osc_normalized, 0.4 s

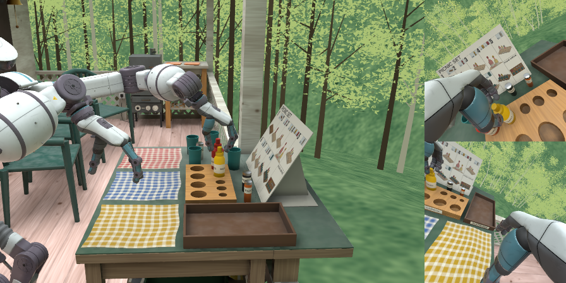R 683 -119 198, 0 0 -100, 100 0 0, 119, tips 21 -14 152, 30 130 154, 6 130 155. L 884 296 157, 0 1 -100, -95 -32 0, 37, tips 22 -30 153, 33 -86 154, 9 -88 155. Base. Camera 1215 -1056 633, -24 92 -31, 97 26 1

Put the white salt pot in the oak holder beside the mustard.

[0.000, 0.000, 0.000, 0.000, 0.000, 0.000, -1.00, 0.000, 0.000, 0.000, 0.000, 0.000, 0.000, 0.000, 0.000, 0.000, 0.000, 0.000, 0.020, 0.000, 0.000, 0.000, 0.09, 0.000, 0.033, 0.000, -0.001, -0.033, 0.000, -0.002, -0.030, -0.001, 0.000, 0.000, 0.000]
